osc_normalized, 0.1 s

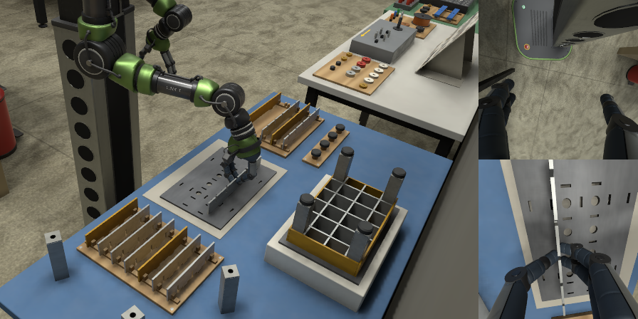R 443 -189 50, -9 2 -100, -98 18 9, 0, tips 0 -6 144, 12 8 146, -12 8 146. L -49 223 78, -10 0 -99, -99 5 10, 126, tips 0 75 145, 12 -74 147, -12 -74 147. Base. Camera 727 -1098 822, -24 77 -60, 93 36 9

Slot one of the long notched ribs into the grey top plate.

[0.012, 0.001, 0.000, 0.000, 0.000, 0.000, 1.00, 0.000, 0.000, 0.000, 0.000, 0.000, 0.000, 0.000, 0.000, 0.000, 0.000, 0.000, 0.000, 0.000, 0.000, 0.000, -1.00, 0.000, 0.000, 0.000, 0.000, 0.000, 0.000, 0.000, 0.000, 0.000, 0.000, 0.000, 0.000]
